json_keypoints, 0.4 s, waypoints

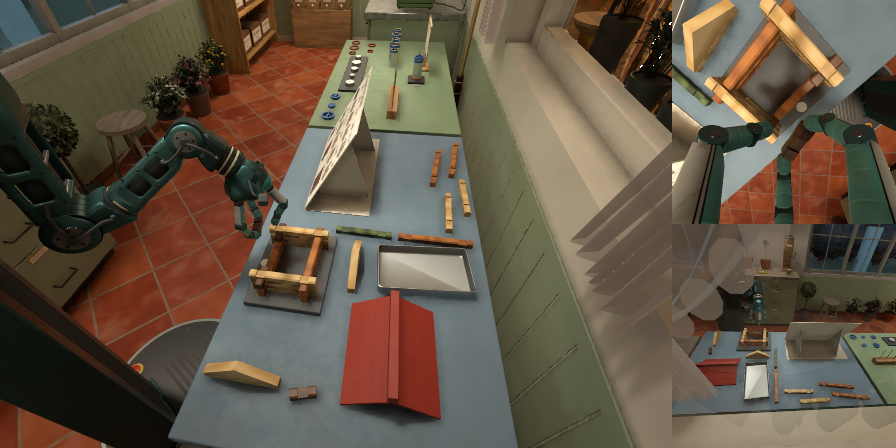R 348 -165 135, 6 -14 -99, -70 70 -14, 46, tips 0 -23 149, 31 18 152, -30 18 152. Base. Camera 63 -646 666, 52 47 -71, 65 -76 -3
{"arm": {"points": [341.5, -148.1, 254.0, 371.1, -187.8, 139.8, 325.3, -141.5, 130.8], "thumb": [0.0, -23.2, 148.7], "index": [30.6, 17.7, 151.9], "middle": [-30.4, 17.5, 151.9]}, "base": [0.0, 0.0, 0.000]}

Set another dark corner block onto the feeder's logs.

{"arm": {"points": [341.6, -148.0, 254.0, 366.0, -182.4, 138.8, 330.6, -146.7, 131.8], "thumb": [0.0, -23.0, 148.3], "index": [14.6, 8.2, 146.5], "middle": [-14.5, 8.2, 146.5]}, "base": [-1.9, 0.0, -0.023]}
